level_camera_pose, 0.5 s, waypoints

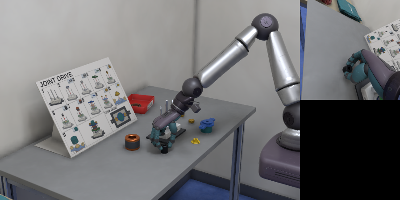R 52 720 1455, 1 100 0, -96 1 -30, 22, tips 15 26 124, 23 63 125, 6 63 125, -10 41 65, -21 40 58. Base. Camera 749, 0 35 94, 100 0 0
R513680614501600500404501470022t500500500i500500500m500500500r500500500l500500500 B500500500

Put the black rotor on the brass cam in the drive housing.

R513674614501600500404501470005t500511498i500495499m500494498r500500494l501501496
